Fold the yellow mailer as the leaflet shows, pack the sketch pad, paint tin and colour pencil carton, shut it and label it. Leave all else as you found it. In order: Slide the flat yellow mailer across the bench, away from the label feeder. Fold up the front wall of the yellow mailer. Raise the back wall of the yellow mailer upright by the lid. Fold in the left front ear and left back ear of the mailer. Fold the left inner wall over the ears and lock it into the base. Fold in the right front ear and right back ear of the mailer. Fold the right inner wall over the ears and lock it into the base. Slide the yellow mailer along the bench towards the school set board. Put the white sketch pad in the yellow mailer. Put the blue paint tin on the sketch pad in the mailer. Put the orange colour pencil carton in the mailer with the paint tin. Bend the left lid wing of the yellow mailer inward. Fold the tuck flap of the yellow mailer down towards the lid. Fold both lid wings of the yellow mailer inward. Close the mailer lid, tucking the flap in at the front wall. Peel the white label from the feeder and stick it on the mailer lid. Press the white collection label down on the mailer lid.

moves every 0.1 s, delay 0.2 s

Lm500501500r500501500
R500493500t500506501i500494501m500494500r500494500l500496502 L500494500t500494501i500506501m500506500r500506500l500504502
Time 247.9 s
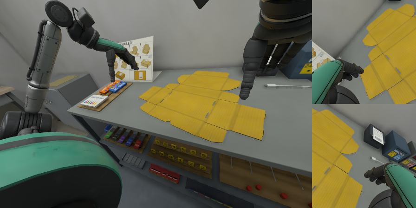C536 R548533305500600500567500574096t515488623i521606624m504606625r487607622l472604602e586502224 L460528353500600500433499425096t515512623i521394624m504394625r487393622l472396602e393537301 E543524

R500484500t500511501i500489501m500488500r500488500l500491504 L500484500t500489501i500511501m500512500r500512500l500509504
R500483500t500511501i500488501m500488500r500488500 L500482499t500488501i500512501m500512500r500512500
R499491499t500512500i500488500m500488500r500488500 Lt500487500i500512500m500512500r500512500
R500498499t500512500i500489500m500488500r500488500l501495503 Lt500488500i500511500m500512500r500512500l501505503
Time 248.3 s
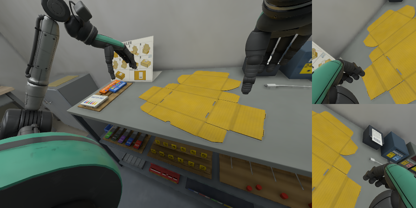C536 R548529305500600500567500574085t515496624i521596626m504597625r488597622l472598605e585501224 L460525353500600500433499425085t515504624i521404626m504403625r488403622l472402605e394536302 E543524

Rt500512500i500490500m500488500r500488500l501490503 Lt500488500i500511500m500512500r500512500l501510503
Rt500507500r500493500l500490502 Lt500494500i500506500m500507500r500507500l500510502
Rt500509500i500496500m500498500r500495500l500491501 Lt500491500i500504500m500502500r500505500l500510501
R499496499t500501500m500497500l500497500 L499496499t500499500i500502500m500503500l500503500
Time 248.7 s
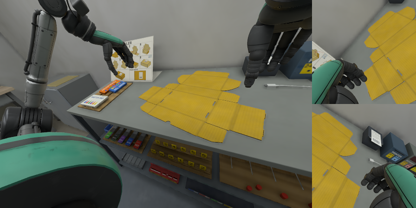C536 R548528305500600500567500574057t515511624i521583626m504583625r488583622l473588609e585500224 L460524353500600500433499425056t515489624i521418626m504418625r488418622l473412609e395535303 E543524

R499490499t500503500i500496500m500496500r500497500l500495500e497491498 L499491499t500497500i500504500m500504500r500503500l500505500e500494500
R499483499t500506499i500496499m500497499e496483496 L499484499501500499500t500493499i500505499l500503500e499486499
R499477498501500499500t500499500i500499500m500499500l500499500e494476493 L498477498t499500500i500501500m500501500l500501500e498478497
R498474498t500502500i500498500m500499500r500499500l500499500e494475494 L498473498t500497500i500503500m500502500r500501500l500501500e499475499
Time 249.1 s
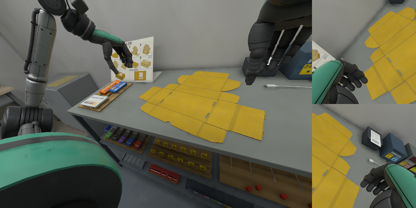C536 R548526305500600500567500574048t515515624i521579626m504578625r488579622l472581609e585501224 L460523353500600500433499425048t515485624i521422626m504422625r488421622l472419609e395535304 E543524

R499474498t500499500i500499500e493475494 L499473498t500502500i500499500m500501500e500473500
R500476501i500499500l500499500e494476494 L501475500e498474498
R500480500e495478495 L500480500i500499500e497475496
R500479500e494476495 L500478500e496474496
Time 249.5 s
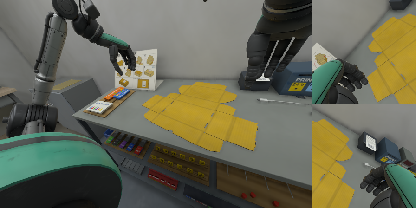C534 R552527309501600501568499574044t515517624i521576625m504577625r488578622l472579609e586502225 L464523358501600500433501426043t515482624i521424625m504424625r488422622l472421609e400537309 E543524

R500478500e494475494 L500477500e496473496
R500479500e494477495 L500479500e497474496
R500480500e495479495 L500480500e497476496
R501482500e496480495 L500482500e497478496
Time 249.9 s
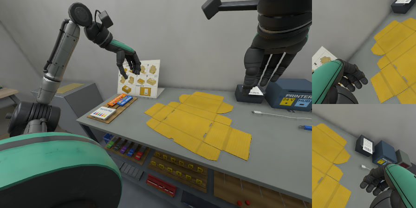C532 R556530313501600500568499573045t515517624i521577625m504577625r488578622l472579609e587504226 L469526362500600500432500426045t515483624i521423625m504424625r488423622l472421609e402538312 E543524

R501481500e496479496 L500481500e497477497
R500479500e495477496 L500479500e497474496
R500476500e494475496 L500476500e497471496
R500478500e495476496 L500478500e497472496
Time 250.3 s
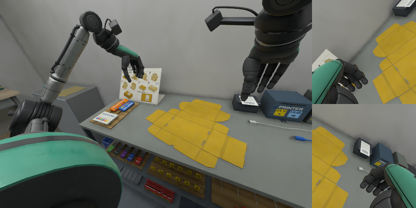C530 R559532316501600500568499573045t515517624i521577625m504577625r488578622l472579609e588506227 L472528365500600500432500427045t515483624i521423625m504424625r488423622l472421609e404539314 E543524

R500478500e495476496 L500477500e497471497
R500478501e494475496 L501477501e497471497
R501479501e495478497 L501479501e498473497
R501482500e496481498 L500482500e498476498
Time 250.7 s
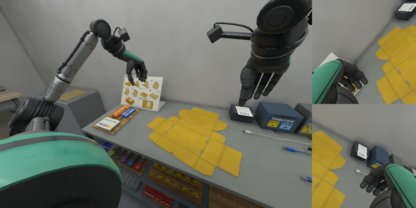C528 R563535319501600501568499573045t515517624i521577625m504577625r488578622l472579609e588507229 L476531369500600500432500427045t515483624i521423625m504424625r488423622l472421609e406538316 E543524

R501483500e497481498 L500482500500500501500e498477498
R500485500500500501500e497481498 L501485501e498479498
R501490501e498486499 L501489501e498485498
R501497500
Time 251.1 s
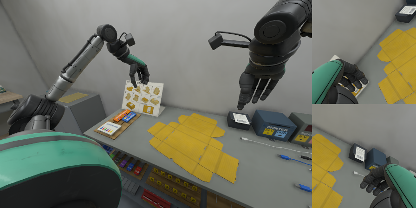C527 R565536322501600500568499573045t515517624i521577625m504577625r488578622l472579609e589508230 L478532371499600500432500427045t515483624i521423625m504424625r488423622l472421609e407537317 E543524

L500501500
hold
hold
hold
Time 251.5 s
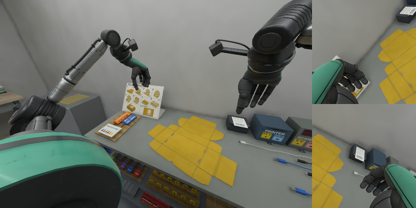C527 R566539323500600500568500573045t515517624i521577625m504577625r488578622l472579609e589508231 L479535373499600500432500427045t515483624i521423625m504424625r488423622l472421609e408537318 E543524

hold
B501504505
B504515518
B508530535
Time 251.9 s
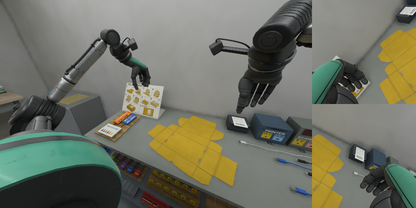C527 R566538323500600500568500573045t515517624i521577625m504577625r488578622l472579609e589508231 L479534373499600500432500427045t515483624i521423625m504424625r488423622l472421609e408537318 E543524

R495500506499500499500 B511543551
R493501509 B512552561
B513556565
B512554562
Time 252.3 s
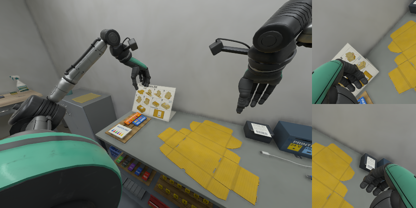C527 R566538323500600501568500573045t515517624i521577625m504577625r488578622l472579609e590508227 L479534373499600501432500427045t515483624i521423625m504424625r488423622l472421609e410537318 E543524

B511545554
B508533540
B504517522
hold
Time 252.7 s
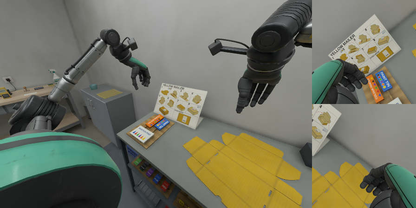C527 R566538323501600499568500573045t515517624i521577625m504577625r488578622l472579609e591507226 L479535372500600500432500427045t515483624i521423625m504424625r488423622l472421609e411537316 E543524

hold
hold
hold
hold
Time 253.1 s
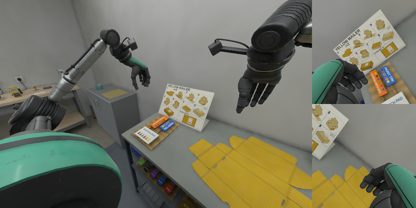C527 R566538323500600500569500573045t515517624i521577625m504577625r488578622l472579609e589508231 L479534373499600500432500427045t515483624i521423625m504424625r488423622l472421609e407537318 E543524

hold
hold
hold
hold
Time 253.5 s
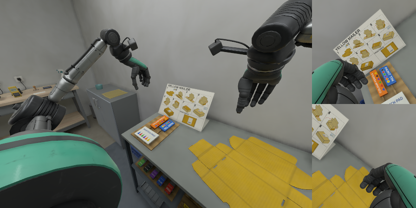C527 R566538323500600500568500573045t515517624i521577625m504577625r488578622l472579609e590507230 L479534372499600500432500427045t515483624i521423625m504424625r488423622l472421609e408537317 E543524

hold
hold
L499504503
L498510507499500499500
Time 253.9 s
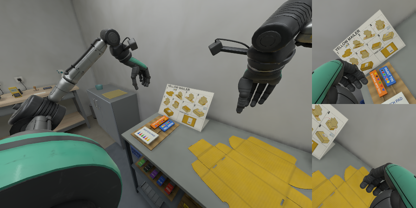C527 R566538323500600500568500573045t515517624i521577625m504577625r488578622l472579609e589508231 L479534373499600500432500427045t515483624i521423625m504424625r488423622l472421609e407537318 E543524

L498520511499501497500
L499532516499502496500e503530501
L503544520499503495500e507541501
L510553521498504495500e512545502
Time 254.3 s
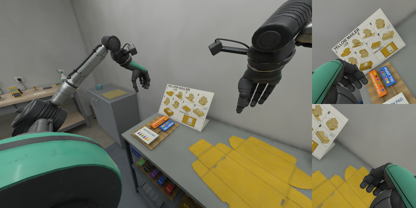C527 R566538323500600500568500573045t515517624i521577625m504577625r488578622l472579609e589508231 L479540376502600499431501428045t515483624i521423625m504424625r488423622l472421609e408540318 E543524

L521560518498506495500e519549502
L535566512499509495500e526553501
L550565505501512494500e534553501
L563562497503514494500e540550500
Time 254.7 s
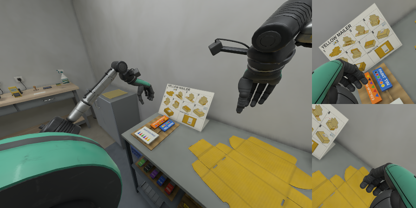C527 R566538323500600500568500573045t515517624i521577625m504577625r488578622l472579609e589508231 L485562383508600496426503433045t515483624i521423625m504424625r488423622l472421609e412557318 E543524

L575555488504516495500e546546499
L583544479506518495500e550538498
L585532472507518495500e551531497
L580521469508517495500e548524496
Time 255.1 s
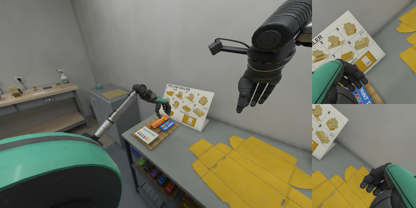C527 R566538323500600500568500573045t515517624i521577625m504577625r488578622l472579609e589507231 L511586380515599496414511450045t515483624i521423625m504424625r488423622l472421609e428577318 E543524

L571512468508516495500e542518495
L558506471507513495500e534512495
L541502478506509496500e524508496
L523500487504505498500e514505497
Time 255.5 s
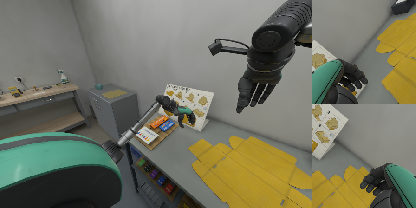C527 R566538323500600500568500573045t515517624i521577625m504577625r488578622l472579609e589508231 L543595368521598502406520473045t515483624i521423625m504424625r488423622l472421609e447587318 E543524

L509499495
L502499499500501499500
L499500500
hold
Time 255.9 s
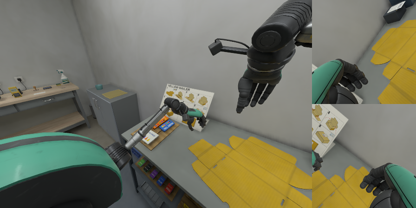C527 R566538323500600500568500573045t515517624i521577625m504577625r488578622l472579609e589508231 L552595363523597505405524480045t515483624i521423625m504424625r488423622l472421609e455589316 E543524

hold
hold
hold
L499499500
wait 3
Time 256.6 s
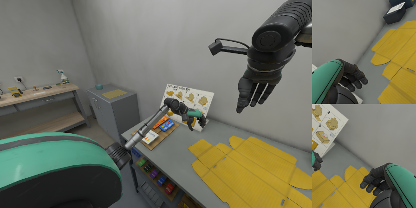C527 R566538323500600500568500573045t515517624i521577625m504577625r488578622l472579609e589508231 L552595363524597505405524481045t515483624i521423625m504424625r488423622l472421609e455589316 E543524

hold
R498501500500500502500
R495504499500499504500
R491507498499499508500
R487509498499498511500e504505499
R483510497498498515500e504504498
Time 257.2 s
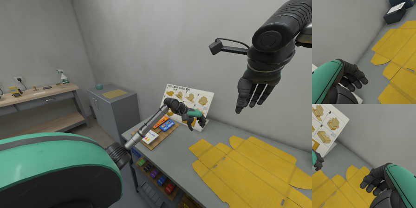C527 R565539323498600500568502573045t515517624i521577625m504577625r488578622l472579609e589508231 L552595364524597505405524481045t515483624i521423625m504424625r488423622l472421609e455589316 E543524

R478511496498498518500e506507497
R474511494498498522500e508511497
R471509493498498525500e510513495
R468506491497499529500e510515496
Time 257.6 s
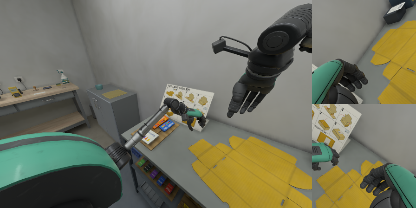C527 R558543322478598498565516575045t515517624i521577625m504577625r488578622l472579609e591511230 L552595364524597505405524481045t515483624i521423625m504424625r488423622l472421609e455589316 E543524

R465501490496500532500e511517494
R463496489495501535500e511519494
R464488488494502538500e511519493
R466481488493503541500e512521492
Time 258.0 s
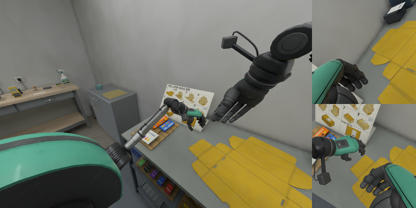C527 R543545318443582494552541575045t515517624i521577625m504577625r488578622l472579609e595516228 L552595364524597505405524481045t515483624i521423625m504424625r488423622l472421609e454589316 E543524

R471473488492504543500e512522490
R477465488490505545500e512523488
R486459490488507547500e511526489
R496454493486508549500e511528487
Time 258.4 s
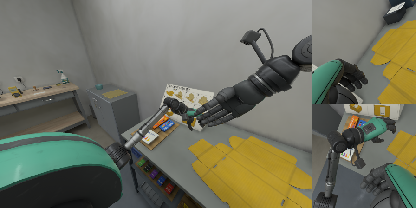C527 R528537314409540492524569568045t515517624i521577625m504577625r488578622l472579609e600524225 L552594364524597505405524481045t515483624i521423625m504424625r488423622l472421609e454589316 E543524

R508450497484509550500e510527485
R521450500481509551500e509526484
R533452504479509551500e508526483
R545460507476509552500e507527482
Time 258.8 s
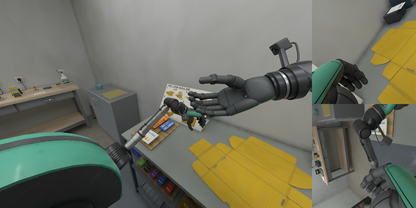C527 R525516311404474502479581554045t515517624i521577625m504577625r488578622l472579609e604534220 L552595363524597505405524481045t515483624i521423625m504424625r488423622l472421609e455589316 E543524

R556468511474509552500e506527480
R565480513473508552500e505526478
R571493514472507551500e504526478
R573507514470505551500e503524476
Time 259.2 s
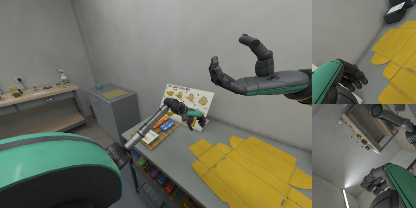C527 R544497315445422530431563537045t515517624i521577625m504577625r488577622l472579609e607544212 L552595364524597505405524481045t515483624i521423625m504424625r488423622l472421609e455589316 E543524

R573520513469503551500e501524476
R570534512468502552500e499524476
R567548509466502553500e498526476
R561561505464502554500e496527475
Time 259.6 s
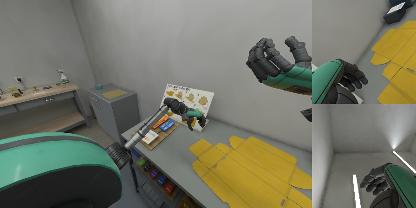C527 R575499322506424565405515526045t515517624i521577625m504577625r488578622l472579609e608553203 L552594364524597505405524481045t515483624i521423625m504424625r488423622l472421609e454589316 E543524

R553570500463501552500e492529477
R541568495466501547500e490530482
R534562489469503540500e488531487
R532554484473506533500e486531491
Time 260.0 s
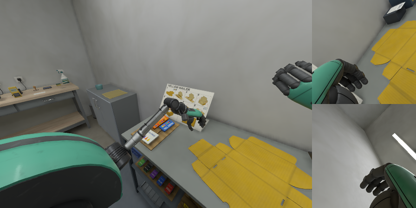C527 R601524325545484588416460536045t515517624i521577625m504577625r488577622l472579609e607563193 L552595363524597505405524481045t515483624i521423625m504424625r488423622l472421609e454589316 E543524

R530550479476507529500e485529492
R529548474478509526500e485526492
R528547470479510525500e485523492
R526546467480510524500e485521492
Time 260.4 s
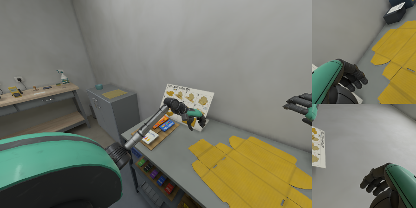C527 R614549318543541580444442559045t515517624i521577625m504577625r488577622l472579609e602574188 L552594363524597505405524481045t515483624i521423625m504424625r488423622l472421609e455589316 E543524

R523544465481510523500e485519493
R520542463482511521500e486517492
R516538463483511519500e487515492
R513535463485510518500e488513492
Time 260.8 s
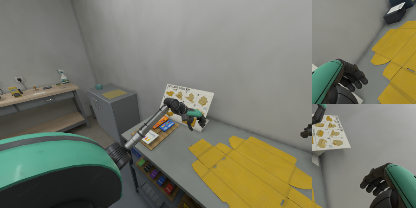C527 R624570305533573560473447580045t515517624i521577625m504577625r488577622l472579609e596583185 L552595364524597505405524481045t515483624i521423625m504424625r488423622l472421609e454589316 E543524

R510531465487509516500e489511493
R507527468488508514500e490509493
R505523472490507512500e492507495
R504518476491506511500e494506496
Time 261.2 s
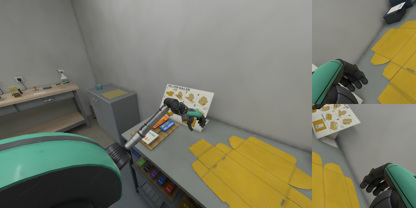C527 R629585289518590539498461592045t515517624i521577625m504577625r488577622l472579609e590589181 L552595364524597505405524481045t515483624i521423625m504424625r488423622l472421609e455589316 E543524

R502514481493505508500e495505497
R501510486495503506500e497503497
R500506491497502503500e498501498
R501502496
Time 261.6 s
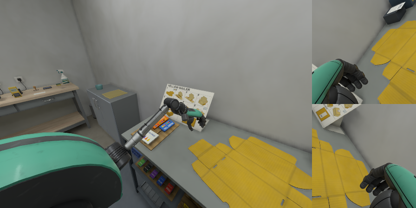C527 R630593278506596527512473596045t515517624i521577625m504577625r488578622l472579609e587592179 L552595363524597505405524481045t515483624i521423625m504424625r488423622l472421609e455589316 E543524

hold
hold
hold
hold
E486508
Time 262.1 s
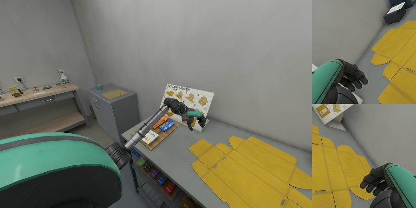C527 R630595276504597524514476596045t515517624i521577625m504577625r488578622l472579609e586592178 L552595364524597505405524481045t515483624i521423625m504424625r488423622l472421609e455589316 E543524

E459524
E424546
E393564
E376575
E376575
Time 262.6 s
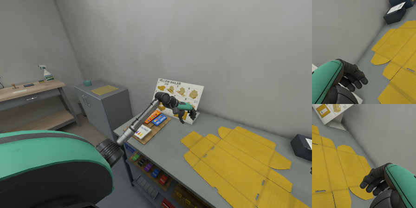C531 R623593292501597524502476597045t515517624i521577625m504577625r488578622l472579609e592591190 L535593370523597508408524469045t515483624i521423625m504424625r488423622l472421609e444587311 E536528

E395563
E429543
hold
hold
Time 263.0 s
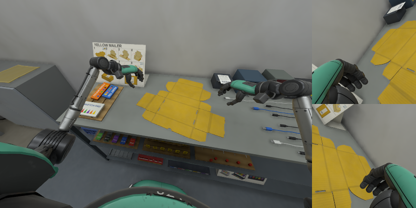C549 R577586347489597522456476587045t515517624i521577625m504577625r488578622l472579609e598584242 L463586374517597518433524430045t515483624i521423625m504424625r488423622l472421609e410581280 E508545

hold
hold
hold
hold
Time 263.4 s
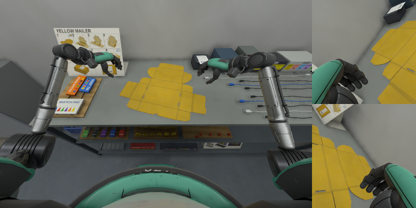C553 R561585358487597520445476580045t515517624i521577625m504577625r488578622l472579609e595582257 L444585370514597520443524421045t515483624i521423625m504424625r488423622l472421609e405579269 E500550

R499520510502498502500 L512513516501501499500
R499539521504496504500 L524527532503501498500
R499552528505495505500 L531537542504502497500
R499550529505495504500 L531536543505502497500
R498548525505495504500 L531535542505502497500
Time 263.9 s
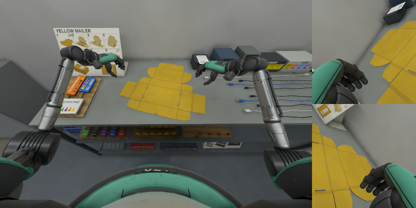C553 R561592362484596522444472578045t515517624i521577625m504577625r488578622l472579609e593584258 L449590376516597521443526422045t515483624i521423625m504424625r488423622l472421609e409580273 E500550

R498541521505496503500 L530534541505502497500
R498532512 L529534540505502497500
R498521504502499500500 L526533537505502497500
R499516499 L518528522
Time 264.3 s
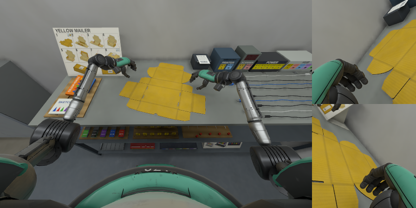C554 R560611372476593527440464572045t515517624i521577625m504577625r488578622l472579609e586586261 L461604392521594525441533426045t515483624i521423625m504424625r488423622l472421609e422578282 E500550

R499514498 L508521508
R499509499 L501517500
L499516499
Rt500497501 L500512500
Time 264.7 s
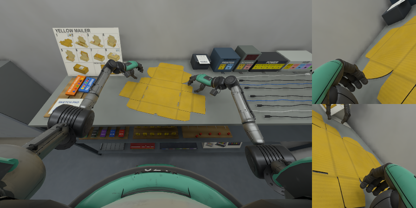C554 R560618374476593529440463571043t516518624i521577625m504577625r488578622l472579609e584587261 L469616401524593528441537429045t515483624i521423625m504424625r488423622l472421609e432573290 E500550

Rt501496501
Rt501495502
hold
Rt501494501
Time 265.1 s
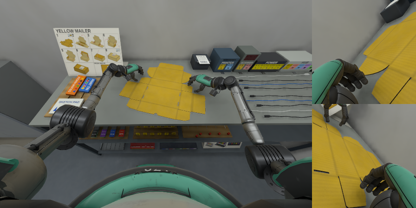C553 R560618374477593528440463571042t515520623i521577625m504577625r488578622l472579609e584587262 L469620401524593529441538429044t515483624i521423625m504424625r488423622l472421609e433573290 E500550

L500503502t500501501
Rt501493501 L500505502
Rt501493501 L500506501
Rt501492501 L501507501t499502500
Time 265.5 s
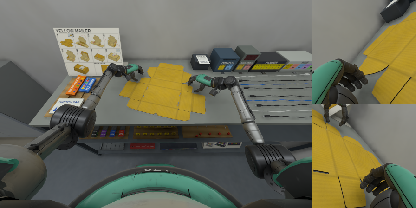C553 R560618374477593528440463571042t515519624i521577625m504577625r488578622l472579609e584587262 L469620402524593529441538429044t516482624i521423625m504424625r488423622l472421609e434573291 E500550

hold
Rt502491501 Lt499503500
Lt499503501
R498508500t502491501 L501506500
R495506497t502490501 L503505496t499504501
R492504492 L505504491t499504500
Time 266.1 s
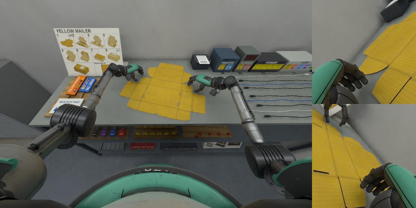C553 R560618374477593529440463571043t514519624i521577625m504577625r488577622l472579609e584587263 L469620402524593529441537429044t516482624i521423625m504424625r488423622l472421609e434572291 E500550

R490503483t504490501 L504503483t500505500
R489503475 L500503476t502506500
R489503469t505491500 L496502469
R489504466 L494502466t503507501
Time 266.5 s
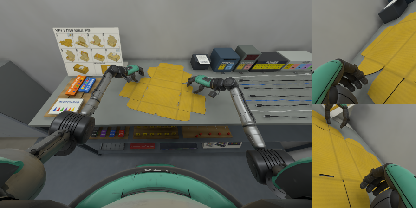C554 R557617369477593529440463571045t513517625i521577625m504577625r488577622l472579609e584589258 L470620396524593529441537429042t513481624i521423625m504424625r488423622l472421609e432577286 E500550

R488504466t505492500 L492503465t503507501
R487504466t504494500e499508467 L491503466
R487504466499500501500 L491503465
R487504466 L492504465
